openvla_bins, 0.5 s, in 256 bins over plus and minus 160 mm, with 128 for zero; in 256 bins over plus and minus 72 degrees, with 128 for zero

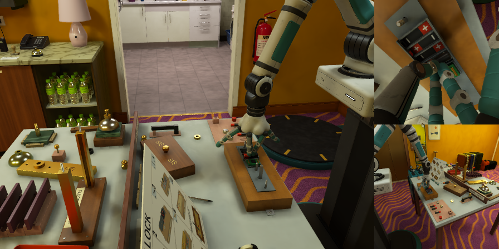R 230 94 1067, 1 88 47, 14 46 -88, 0, tips 0 -6 147, 111 -36 131, 6 5 151, -6 5 150, -112 -36 129. Base. Camera 662, -1 -88 -47

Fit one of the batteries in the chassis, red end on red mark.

129 140 135 128 128 128 0 128 126 130 124 130 132 130 130 130 126 131 129 135 130 134 128 128 128
